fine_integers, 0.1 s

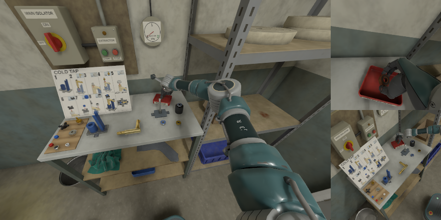R 796 -221 46, 21 27 -94, 77 -64 -1, 27, tips 15 23 124, 25 65 126, 7 65 125, -10 43 56, -22 42 51. Camera 135 -29 524, 71 -23 -67, -31 -95 0
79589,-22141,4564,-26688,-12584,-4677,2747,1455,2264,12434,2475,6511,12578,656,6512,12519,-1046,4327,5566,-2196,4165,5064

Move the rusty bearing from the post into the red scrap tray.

79551,-22179,3069,-26697,-12597,-4690,1208,1753,4627,11810,2175,4952,12078,591,5725,12214,-1066,4358,5549,-2151,4164,5057
